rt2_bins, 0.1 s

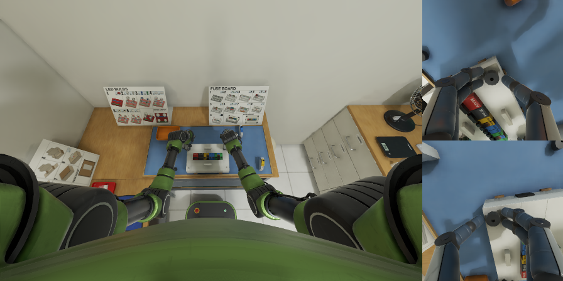R 539 -99 96, 0 0 -100, -100 5 0, 31, tips 0 -25 146, 12 23 146, -12 24 147. L 536 145 95, 0 0 -100, 86 -51 0, 31, tips 0 24 145, 12 -24 147, -12 -23 147. Base. Head 0 63. Camera 97 0 1027, 45 0 -89, 0 -100 0

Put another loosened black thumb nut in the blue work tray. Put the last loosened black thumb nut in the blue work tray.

0 128 128 128 128 128 92 192 128 128 128 128 128 128 128 128 128 127 128 128 128 129 93 191 128 128 128 128 128 128 128 128 128 128 128 128 128 128
